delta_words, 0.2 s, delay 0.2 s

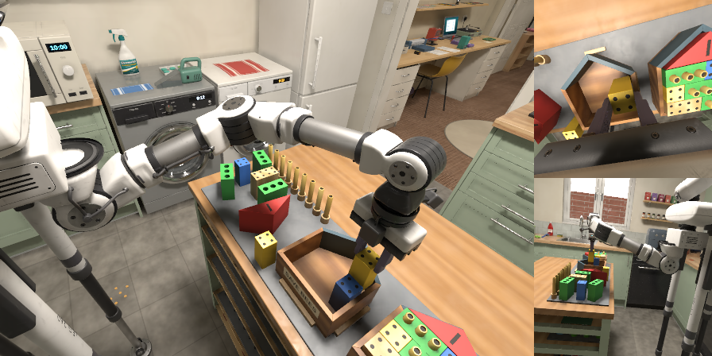R 216 443 310, 0 100 0, 54 0 -84, 38. Base. Camera 606, 2 63 78, 100 -4 0

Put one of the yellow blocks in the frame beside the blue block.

R right 1 down 50 near 3 tipaway 0 close 10 B500500500
